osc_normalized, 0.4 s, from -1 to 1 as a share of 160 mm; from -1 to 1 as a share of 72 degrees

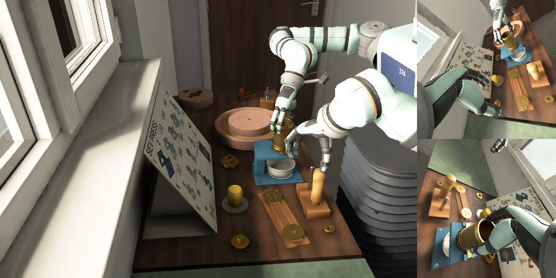R 450 46 173, 0 -1 -100, 67 74 -1, 56, tips 13 5 105, 18 73 105, 3 73 105. L 466 332 251, 0 0 -100, -58 81 0, 58, tips 13 -4 105, 18 -74 106, 4 -75 105. Base. Camera 668 903 661, 0 -86 -52, -100 3 -5

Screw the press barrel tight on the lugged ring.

[0.000, -0.007, -0.001, 0.001, 0.000, 0.605, -0.40, 0.000, 0.000, 0.000, 0.000, 0.000, 0.000, 0.000, 0.000, 0.000, 0.000, 0.000, 0.000, 0.000, 0.000, 0.000, -0.45, 0.000, 0.000, 0.000, 0.000, 0.000, 0.000, 0.000, 0.000, 0.000, 0.000, 0.000, 0.000]
